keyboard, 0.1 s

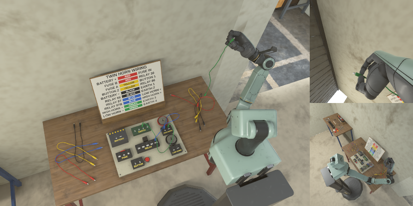R 385 831 926, -82 -37 -44, -38 -22 90, 0, tips 23 43 129, 26 65 131, 8 54 76, -14 51 68. Base. Camera 1574, 2 83 56, 100 -3 0

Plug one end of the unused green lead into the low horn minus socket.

> d1 r5 thumb 0 -3 1 index 0 3 1 middle 0 0 -2
